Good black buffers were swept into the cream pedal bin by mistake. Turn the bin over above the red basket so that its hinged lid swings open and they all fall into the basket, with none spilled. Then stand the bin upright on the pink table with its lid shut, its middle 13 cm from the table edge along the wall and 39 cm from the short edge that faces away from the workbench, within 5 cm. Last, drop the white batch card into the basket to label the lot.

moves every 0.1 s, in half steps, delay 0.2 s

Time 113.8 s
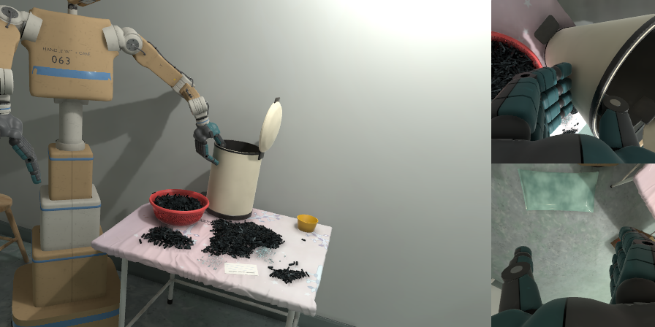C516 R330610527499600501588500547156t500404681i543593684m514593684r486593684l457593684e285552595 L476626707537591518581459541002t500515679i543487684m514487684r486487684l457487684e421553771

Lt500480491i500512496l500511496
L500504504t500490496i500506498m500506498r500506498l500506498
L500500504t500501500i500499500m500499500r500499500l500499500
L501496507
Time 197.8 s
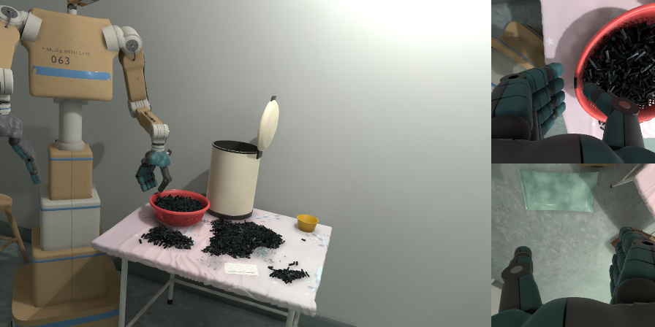C516 R330610527499600501588500547156t500404681i543593684m514593684r486593684l457593684e285552595 L411667691500600501593500464034t500532680i543472683m514472683r486472683l457472683e369587760

hold
hold
hold
hold
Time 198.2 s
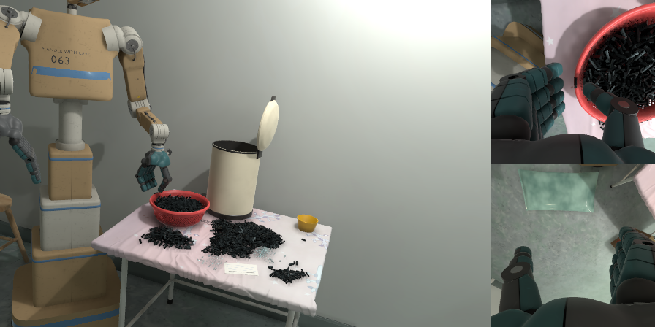C516 R330610527499600501588500547156t500404681i543593684m514593684r486593684l457593684e285552595 L411667691500600501593500464035t500532680i543471683m514471683r486471683l457471683e369587760

hold
hold
hold
hold
hold
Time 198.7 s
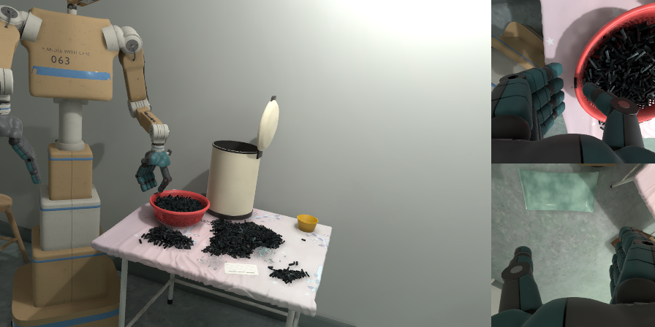C516 R330610527499600501588500547156t500404681i543593684m514593684r486593684l457593684e285552595 L411667691500600501593500464035t500532680i543471683m514471683r486471683l457471683e369587760

hold
hold
hold
hold
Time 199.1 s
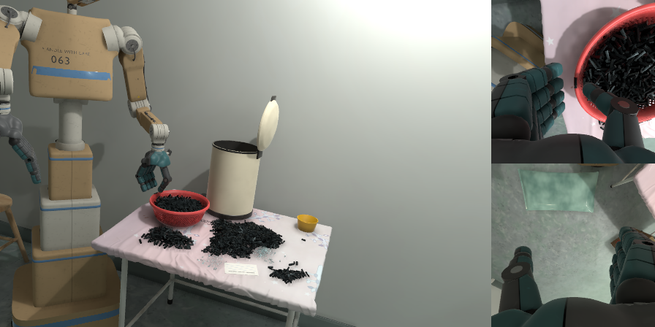C516 R330610527499600501588500547156t500404681i543593684m514593684r486593684l457593684e285552595 L411667691500600501593500464035t500532680i543471683m514471683r486471683l457471683e369587760

hold
hold
hold
hold
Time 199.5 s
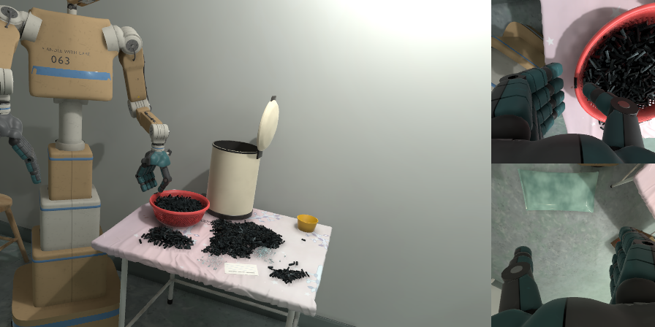C516 R330610527499600501588500547156t500404681i543593684m514593684r486593684l457593684e285552595 L411667691500600501593500464035t500532680i543471683m514471683r486471683l457471683e369587760

hold
hold
hold
hold
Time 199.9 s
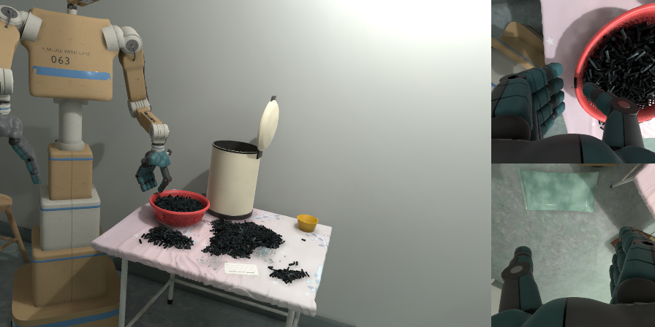C516 R330610527499600501588500547156t500404681i543593684m514593684r486593684l457593684e285552595 L411667691500600501593500464035t500532681i543471683m514471683r486471683l457471683e369587760

hold
hold
hold
hold
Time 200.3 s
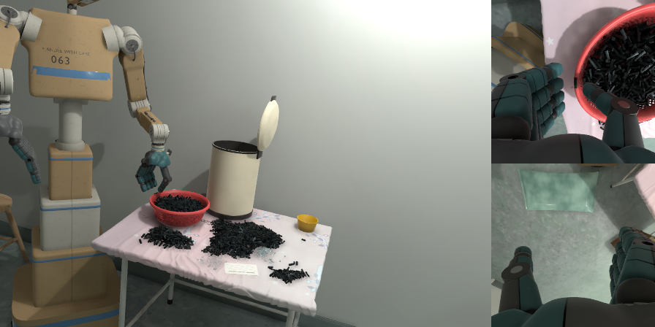C516 R330610527499600501588500547156t500404681i543593684m514593684r486593684l457593684e285552595 L411667691500600501593500464035t500532680i543471683m514471683r486471683l457471683e369587760

hold
hold
L499506502502500505500t500498500i500502500m500502500r500502500l500502500
L502514501504500511500t500497499i500501500m500501500r500501500l500501500
